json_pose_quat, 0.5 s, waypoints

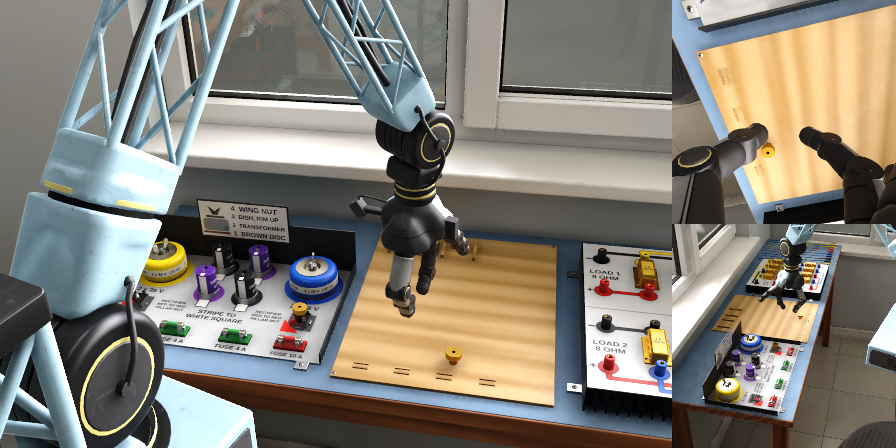R 624 -95 97, 3 0 -100, 100 2 3, 35, tips 0 -30 176, 30 124 157, 0 28 178, -30 125 157. Base. Camera -294 -512 841, 73 44 -52, 49 -87 -4
{"arm": {"position": [0.624, -0.095, 0.097], "rotation": [0.011, 0.701, 0.713, 0.014], "gripper": 0.035, "thumb": [0.000, -0.030, 0.176], "index": [0.030, 0.124, 0.157], "middle": [0.000, 0.028, 0.178], "ring": [-0.030, 0.125, 0.157]}, "base": [0.000, 0.000, 0.000]}

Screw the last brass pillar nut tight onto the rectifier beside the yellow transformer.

{"arm": {"position": [0.606, -0.164, 0.087], "rotation": [0.005, 0.453, 0.891, 0.016], "thumb": [0.000, -0.031, 0.176], "ring": [-0.030, 0.124, 0.157]}}
